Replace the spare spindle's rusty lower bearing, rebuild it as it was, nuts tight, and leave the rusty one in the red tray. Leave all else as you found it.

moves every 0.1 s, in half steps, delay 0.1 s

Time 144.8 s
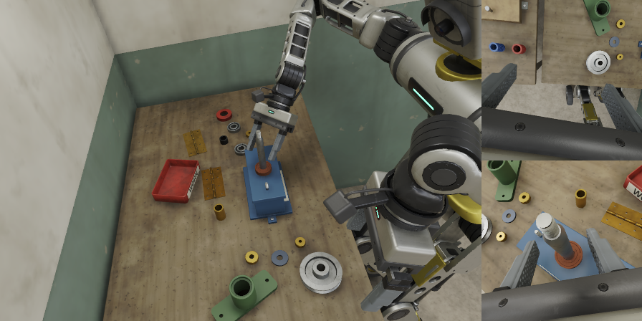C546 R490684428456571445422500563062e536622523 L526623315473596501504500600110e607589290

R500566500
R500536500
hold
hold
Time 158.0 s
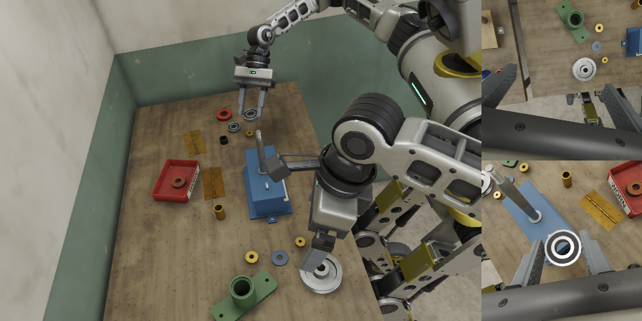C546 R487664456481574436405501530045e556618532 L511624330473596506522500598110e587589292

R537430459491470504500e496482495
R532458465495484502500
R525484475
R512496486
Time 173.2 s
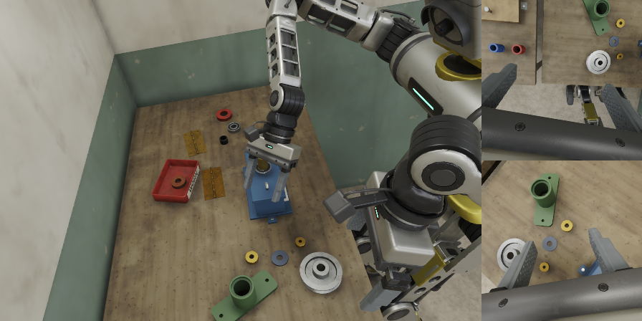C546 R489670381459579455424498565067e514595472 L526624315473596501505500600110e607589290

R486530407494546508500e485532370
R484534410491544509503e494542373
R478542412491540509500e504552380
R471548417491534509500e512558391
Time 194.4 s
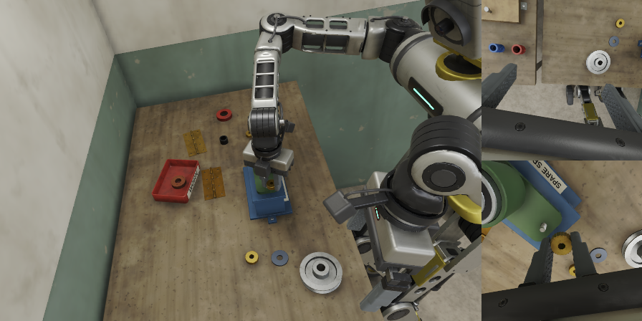C546 R494685410500600503592501461024e509617479 L526624315472596501505500600110e607589290

R490516515
hold
R500500500
hold
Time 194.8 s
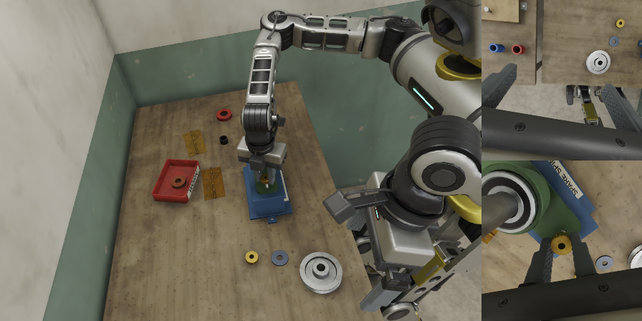C546 R492687413500600504593501463024e509618480 L526624315472596501505500600110e607589290

hold
R500506500
R501512498
R501518498500498500500
R500520500
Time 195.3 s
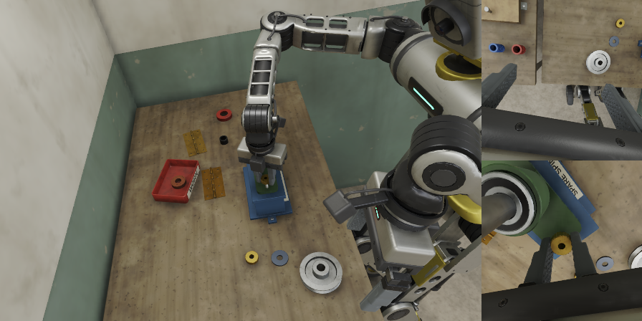C546 R493689413500600504593501463024e509619479 L526624315472596501505500600110e607589290

R500520500e499502497
R500516500499508502500
R500508500499548502500
R500504500500592504500
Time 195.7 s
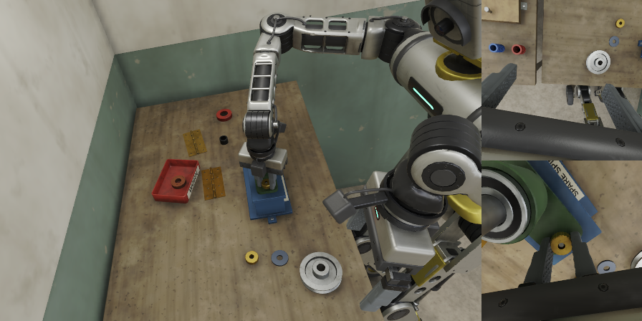C546 R492692413500600503591502458024e509620479 L526623315472596501505500600110e607589290

R500504500500614504500
R500504500500618504500
R500504500502618505500e500492496
R500504500501620507500
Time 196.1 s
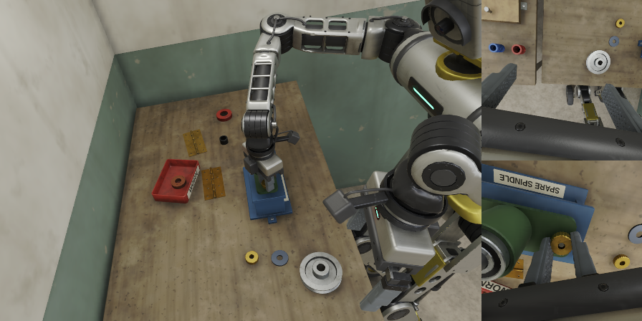C546 R492692413501600503544502410024e509620479 L526624315472596501505500600110e607589290

R500504500501620507500
R500504500502620505500
R500504500502618505500
R500504500498622508500e502490501
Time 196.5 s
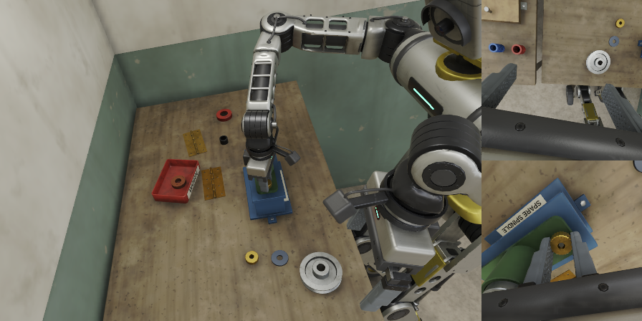C546 R492692413501600504451504413024e509619479 L526624315472596501505500600110e607589290

R500504500499620506500
R500504500500618504500
R501504498500618504500
R501504498500620504500
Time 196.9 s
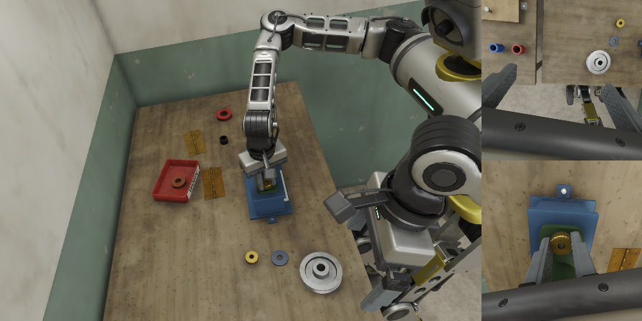C546 R492692413501600504402501481024e509618478 L526623315472596501505500600110e607590290

R500504500501620507500
R500504500501618507500e500490496
R498504499501618507500
R498504499501618507500
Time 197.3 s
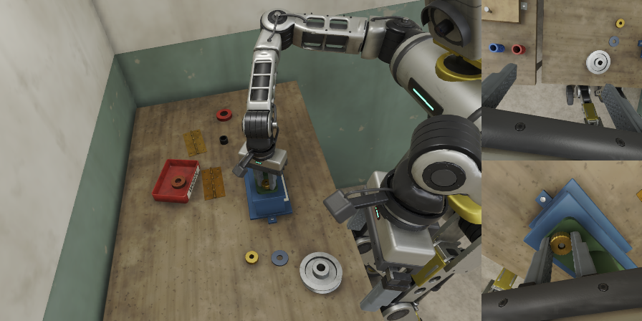C546 R493693413501600503421499562024e509616478 L526623315472596501505500600110e607589290

R498504499501618507500
R498502499502620505500e501486494
R500498500500622509500
R500494500502618505500
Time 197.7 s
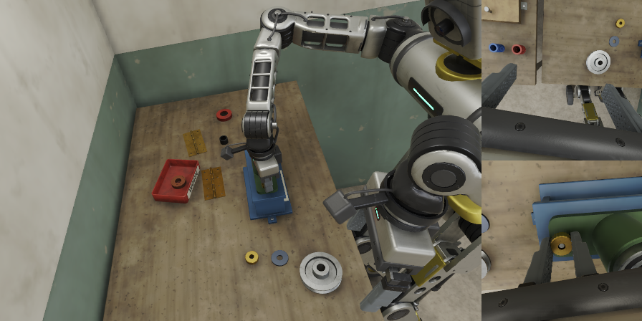C546 R493693413501600503496497600024e509614478 L526624315472596501505500600110e607589290

R500494500503616506500
R500492500503610506500
R500494500500572504500
R500494500499528502500
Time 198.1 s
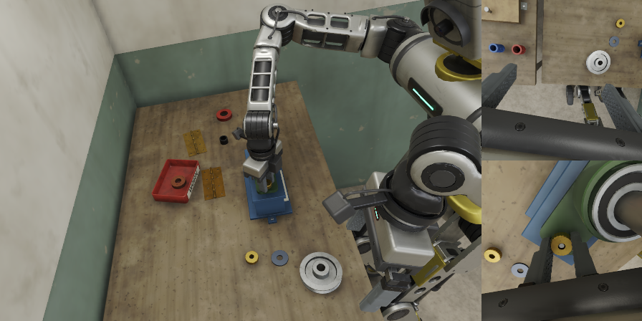C546 R493693413500600504568498573024e509613477 L526624315473596501505500600110e607589290

hold
hold
R500494500500500500511
hold
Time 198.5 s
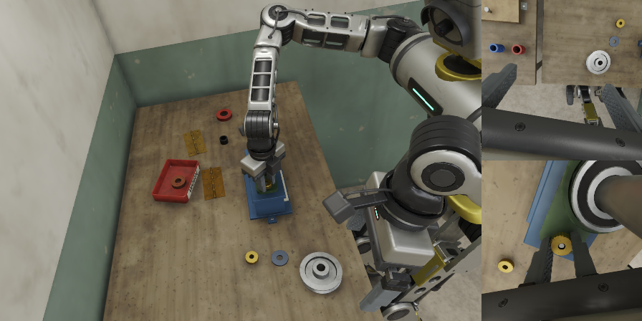C546 R493693413500600503572498569030e509613477 L526624315473596501505500600110e607589290

R500498500500492500500
R499504502501454498500
R499506502502412496500
R499506502500390496500e499506502
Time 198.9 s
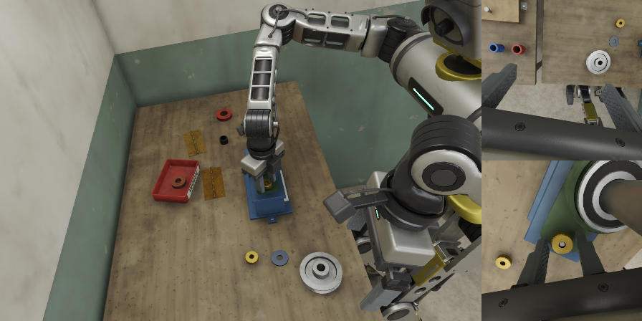C546 R492692413500600504555497584035e509614477 L526624315472596501505500600110e607589290

R500502500500384496500
R500500500499384497500
R500500500500384496500
R500500500500384496500
